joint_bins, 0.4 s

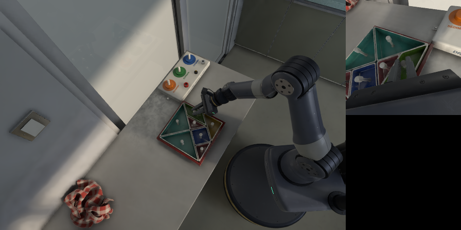R joints 52 45 98 84 39 52, 485 -315 67, 75 5 -65, 8 -100 2, 15. Torso joints 483. Base. Camera 515 139 1006, 8 -43 -90, -99 5 -11

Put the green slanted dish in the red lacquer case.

128 131 127 131 128 124 0 128 128 128 128
